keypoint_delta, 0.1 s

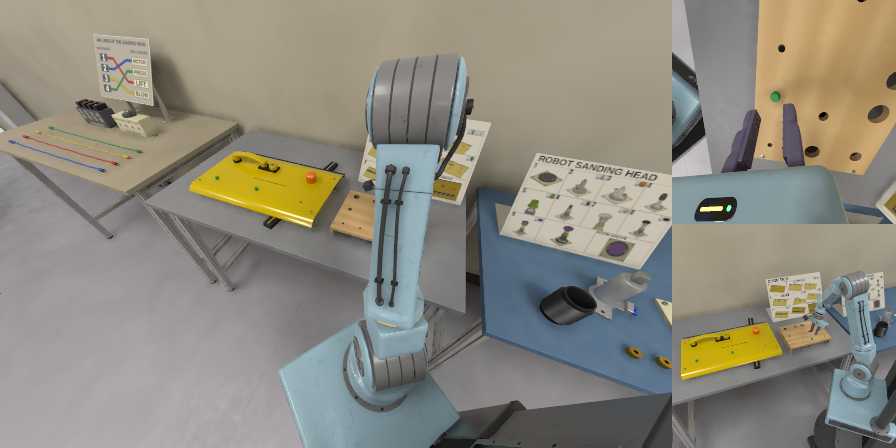R 146 498 490, -34 94 1, 3 -1 100, 28. Head -30 47. Camera 596, 0 73 68, 100 0 0

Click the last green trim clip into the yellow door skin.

R498511499500500500500500500
